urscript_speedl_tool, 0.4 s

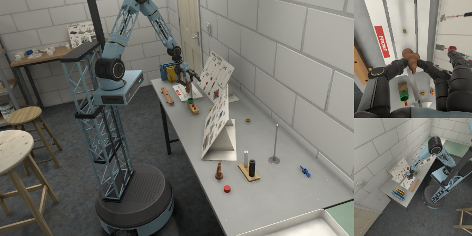R -20 927 2022, 26 96 5, 95 -27 15, 17, tips 0 -24 175, 30 94 176, 0 17 177, -30 94 176. Base. Camera 1034, -6 52 85, 99 11 0

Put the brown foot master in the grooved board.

speedl(in_tool([0.002, -0.004, 0.017, 0.00, 0.00, 0.00]), a=5)
rq_move(250)
set_thumb([0.000, 0.000, 0.000])
set_index([0.000, 0.000, 0.000])
set_middle([0.000, 0.000, 0.000])
set_ring([0.000, 0.000, 0.000])
set_base([0.000, 0.000, 0.000])
